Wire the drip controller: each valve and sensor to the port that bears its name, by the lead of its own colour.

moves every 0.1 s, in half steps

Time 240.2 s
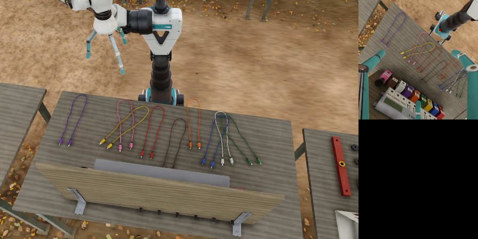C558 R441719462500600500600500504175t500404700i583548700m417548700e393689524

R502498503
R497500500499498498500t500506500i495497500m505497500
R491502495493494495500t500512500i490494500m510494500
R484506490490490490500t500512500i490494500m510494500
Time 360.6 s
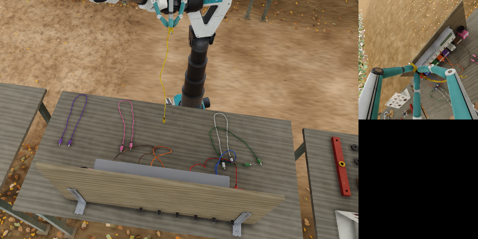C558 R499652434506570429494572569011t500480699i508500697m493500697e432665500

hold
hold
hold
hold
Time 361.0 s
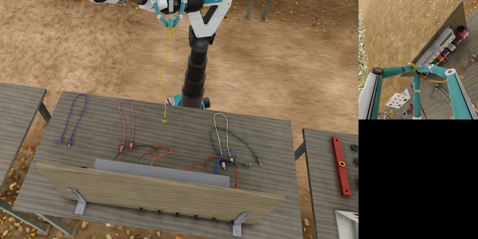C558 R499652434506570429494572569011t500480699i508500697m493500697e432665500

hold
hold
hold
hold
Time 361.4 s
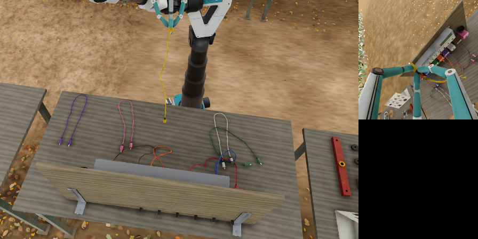C558 R499652434506570429494572569011t500480699i508500697m493500697e432665500

hold
hold
hold
R513508500500502500500e495500507
R523518494500504500500e495496509
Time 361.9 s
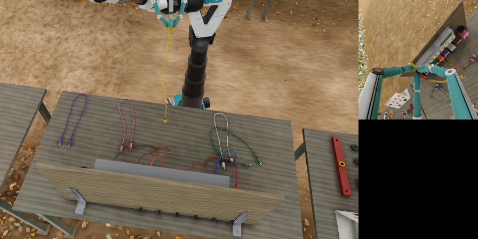C558 R500652434506570429495572570011t500480699i508500697m493500697e432665500

R536530487501506502500e501496502
R542536482503508500500e508498491
R551546477503510500500e517500479
R557554473504512499500e523500474
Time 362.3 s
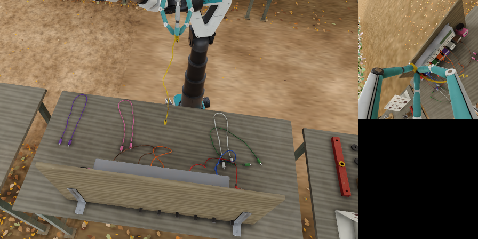C558 R506659431503571429498571571011t500480699i508500697m493500697e435663499

R562566472506514501500e528500470
R563576473506518501500
R559586478507520499500e529494475
R553594483507522499500e525490483
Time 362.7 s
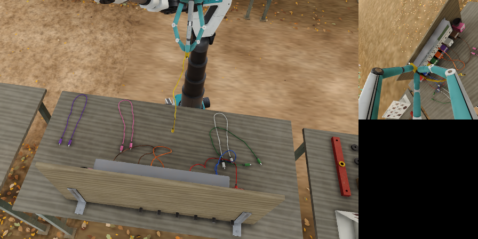C558 R515672425496573432505568573011t500480699i508500697m493500697e441662493

R545600495507524499500e523492484
R539602507507526499500e524500479
R538604516509526498500e526506472
R540602522508526497500e530502474
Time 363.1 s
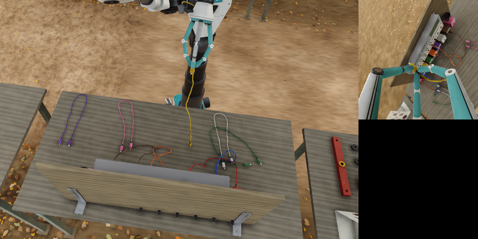C558 R521689425486576436516565574011t500480699i507500697m493500697e446660490

R542600528508524497500e534486486
R544598534508524497500e538480487
R544596536508524497500e544486481
R544596539509524498500e546496471
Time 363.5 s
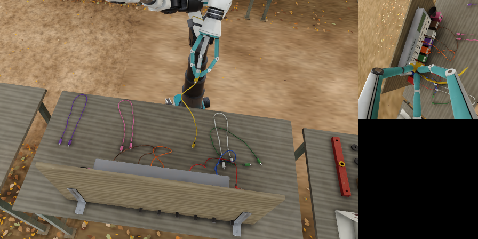C558 R528707430479579442528562574011t500480699i507500697m493500697e454657486

R543598538508520497500e548506467
R543596538508518497500e548510467
R541596539506516498500e547514466
R543598538506514498500e551516465
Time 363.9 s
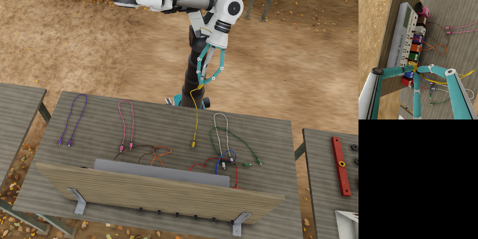C558 R535724436473581448537558572011t500480699i507500697m493500697e464657481

R541604529503510498500
R541610519
R537618509
R538626506500498500500
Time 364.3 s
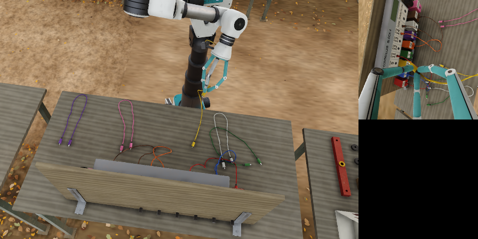C558 R541743440472582451541557571011t500480699i507500697m493500697e473662473

R536632497498494501500e548560452
R534634491496490501500e543572451
R528632480494486502500e533588451
R525630473494482502500
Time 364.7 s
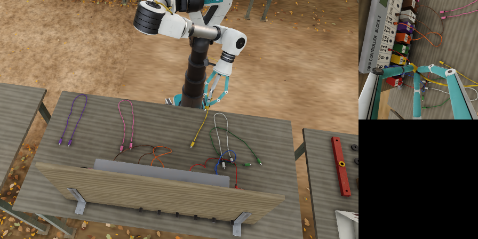C558 R547765438473581448537558572011t500480699i507500697m493500697e482673464

R520630464492482503500
R518628458491480502500
R515628455490478503500
R514626453490478503500e506602475
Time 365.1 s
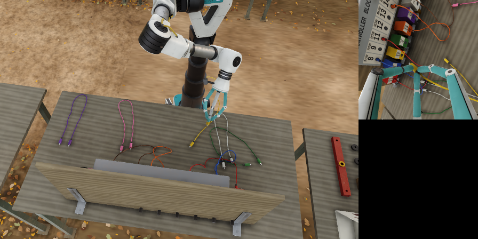C558 R550787430477578442528562573011t500480699i507500697m493500697e487689458

R514626453490478503500e488632479
R516626452490478500500e473656485
R512626447490478500500e465662497
R508620440490478500500e463652509
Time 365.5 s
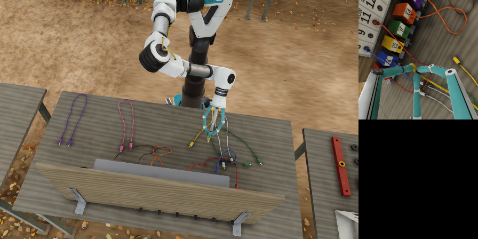C558 R553809420484575436518566573011t500480699i507500697m493500697e485713455

R505612429490480500500e468628515
R503598413490482500500e474608518
R492574397493486501500e474578518
R483552386494490499500
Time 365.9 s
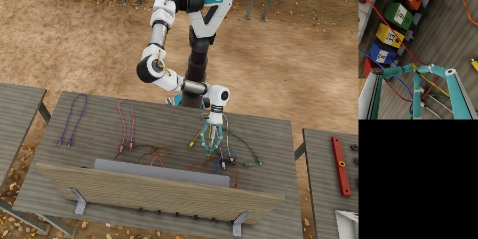C558 R553827406489572431510570571011t500480699i507500697m493500697e481732458

R472528387
R462514397
R459504415
R460498430
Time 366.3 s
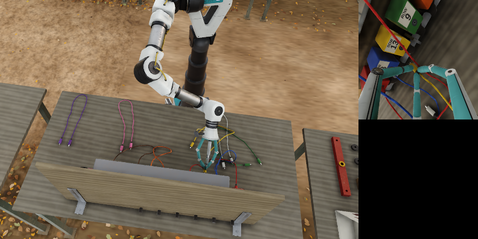C558 R548831388491571430509571570011t500480699i507500697m493500697e478734459

R468496446
R473494460
R484496477498500501500
hold
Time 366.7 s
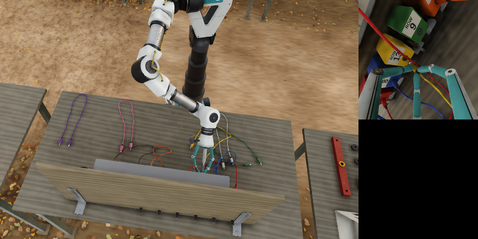C558 R543831380492571430509571570011t500480699i507500697m493500697e475733459

hold
hold
R502496503
R503496500
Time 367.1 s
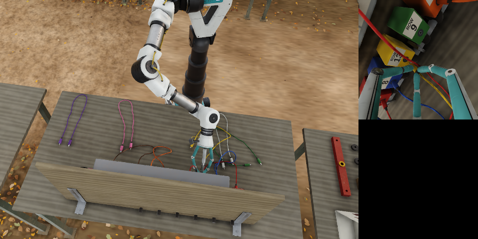C558 R542831380491570430508571570011t500480699i507500697m493500697e475734459

R501498492
R500498484497500500500
R498498478
R498498478
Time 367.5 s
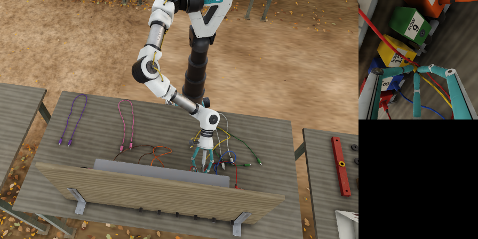C558 R542831377491570429508572569011t500480699i507500697m493500697e476734459

R498496481
R498494484
R496492482
R495488481
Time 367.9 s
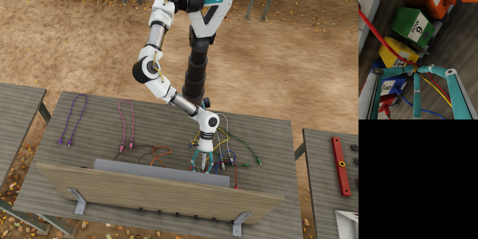C558 R542831374491570429509572569011t500480699i507501697m492501697e477734459

R494488477
R492488473
R491488469498500501500
R490486467e505490496
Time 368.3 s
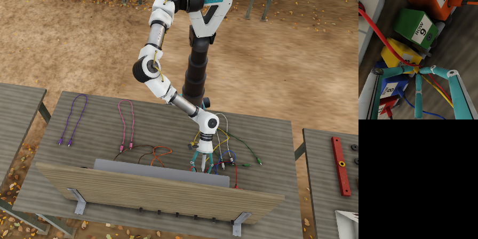C558 R541830372492570429508571570014t500480699i507507698m492507697e477733459

R488486466
R488488466
hold
R491490479
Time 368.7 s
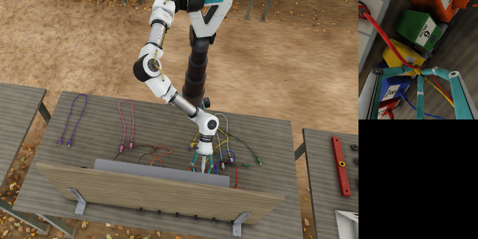C558 R541829370492571430508571570020t500480699i506512698m491512698e477732459

R496498488
R498504497
R499508506
R502508512
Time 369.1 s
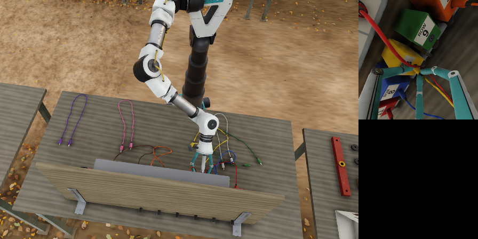C558 R541830370492570429508571570015t500480699i507508697m492508697e477733459

R502508516
R505506519
R505504516
Ri483497493m519497493
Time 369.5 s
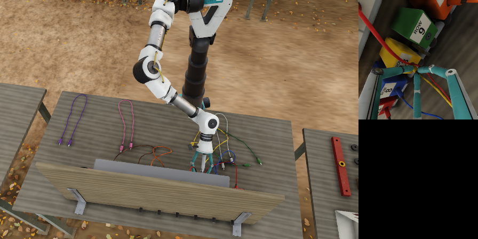C558 R541831372491569429508572569011t500480699i507500697m492501697e477734459

Ri483500494m518500494
hold
hold
Rt500501500i510510503m491510503
Ri512512503m489512503
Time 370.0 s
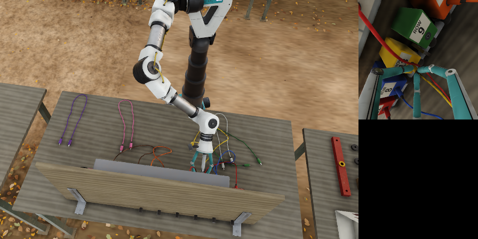C558 R541831372491569428508572569011t500480699i508501697m492501697e477734459

Rt500501500i513513503m488513503
Rt500501500i506504501m495504501
R501496504i500499500m501498500
R501492514i497497500
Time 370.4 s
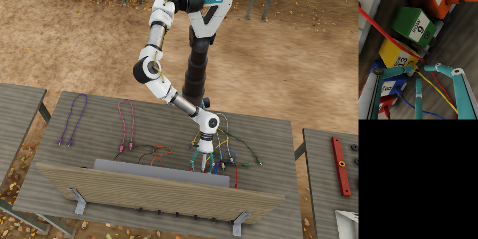C558 R542831373491569429508572569029t500481700i519512700m482512700e477734459

R504484530
R507474551i499498500
R509468572
R513468597500504500500e481486502
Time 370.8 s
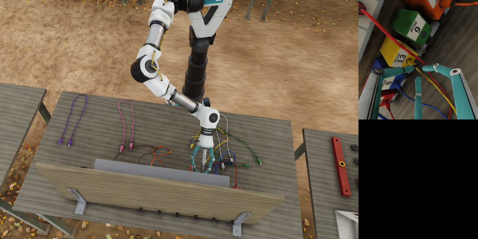C558 R542828380491569429508572569025t500481700i516510700m484510700e474732459

R515472618500508500500e488492502
R516480630500514500500e498502501
R517488634500518500500e513514500
R518496636503520500500
